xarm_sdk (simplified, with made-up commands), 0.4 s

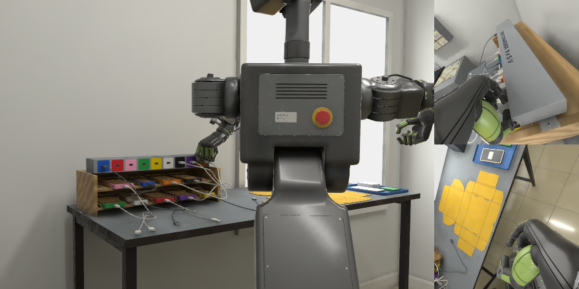R 470 -421 265, -3 91 -42, 55 -33 -77, 8, tips 17 30 107, 18 64 108, 6 44 74, -10 40 66, -21 39 59. L 583 274 150, 5 16 -99, 71 -70 -8, 3, tips 16 -34 106, 18 -59 109, 7 -45 63, -10 -43 56, -22 -42 51. Base. Camera -1056 143 303, 100 5 -5, 5 -100 1
right.set_servo_cartesian([470.3, -420.7, 265.4, -118.4, -29.3, 17.0])
right.set_gripper_position(75)
right.move_thumb(17.3, 30.2, 106.6)
right.move_index(18.0, 63.7, 107.6)
right.move_middle(5.8, 43.6, 74.5)
right.move_ring(-9.8, 40.0, 66.2)
right.move_little(-21.4, 39.0, 59.3)
left.set_servo_cartesian([583.1, 273.6, 150.0, -175.6, -8.5, 45.0])
left.set_gripper_position(24)
left.move_thumb(16.3, -34.3, 106.2)
left.move_index(18.1, -59.1, 108.6)
left.move_middle(6.7, -44.9, 62.9)
left.move_ring(-10.2, -42.9, 55.7)
left.move_little(-22.0, -41.7, 50.5)
base.move(0.0, 0.0, 0.0)

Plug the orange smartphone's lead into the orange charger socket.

right.set_servo_cartesian([470.9, -420.4, 265.2, -118.4, -29.2, 17.0])
right.move_thumb(17.3, 30.1, 106.6)
right.move_index(17.5, 63.2, 107.7)
right.move_middle(5.7, 43.8, 74.8)
right.move_ring(-9.9, 40.0, 66.3)
right.move_little(-20.9, 39.2, 59.1)
left.set_servo_cartesian([585.9, 278.9, 151.9, -174.5, -8.8, 37.9])
left.set_gripper_position(0)
left.move_thumb(20.7, -57.8, 89.8)
left.move_index(24.3, -34.0, 87.9)
left.move_middle(6.6, -44.8, 63.0)
left.move_ring(-10.4, -42.9, 55.5)
left.move_little(-22.2, -41.6, 50.9)
base.move(0.0, -0.1, 0.0)
